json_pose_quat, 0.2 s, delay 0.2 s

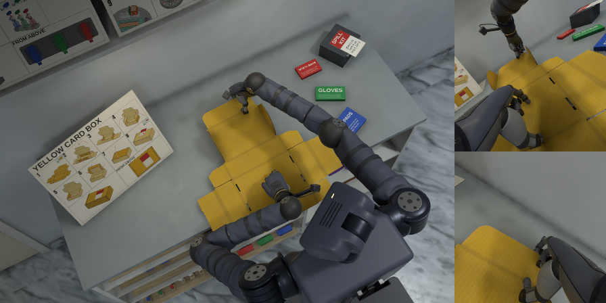R 735 -25 889, -23 17 -96, 97 2 -23, 32, tips 16 16 107, 15 82 108, 6 44 75, -10 40 66, -21 39 60. L 395 -11 869, 16 -14 -98, -99 -2 -15, 45, tips 14 -6 124, 15 -87 125, 6 -44 73, -10 -40 65, -21 -39 58. Base. Camera -132 301 2530, 40 -11 -91, -45 -89 -9
{"right": {"position": [0.735, -0.025, 0.889], "rotation": [0.140, -0.699, -0.701, 0.021], "gripper": 0.032, "thumb": [0.016, 0.016, 0.107], "index": [0.015, 0.082, 0.108], "middle": [0.006, 0.044, 0.075], "ring": [-0.010, 0.040, 0.066], "little": [-0.021, 0.039, 0.060]}, "left": {"position": [0.395, -0.011, 0.869], "rotation": [0.005, -0.707, 0.699, -0.106], "gripper": 0.045, "thumb": [0.014, -0.006, 0.124], "index": [0.015, -0.087, 0.125], "middle": [0.006, -0.044, 0.073], "ring": [-0.010, -0.040, 0.065], "little": [-0.021, -0.039, 0.058]}, "base": [0.000, 0.000, 0.000]}

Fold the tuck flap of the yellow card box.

{"right": {"position": [0.731, -0.024, 0.877], "rotation": [0.085, -0.698, -0.710, -0.040], "gripper": 0.029, "thumb": [0.015, 0.015, 0.108], "index": [0.016, 0.077, 0.107], "ring": [-0.010, 0.039, 0.066], "little": [-0.021, 0.039, 0.059]}, "left": {"position": [0.397, -0.009, 0.860], "rotation": [-0.008, -0.709, 0.699, -0.092], "thumb": [0.015, -0.006, 0.125], "index": [0.015, -0.088, 0.125], "middle": [0.006, -0.044, 0.072]}}
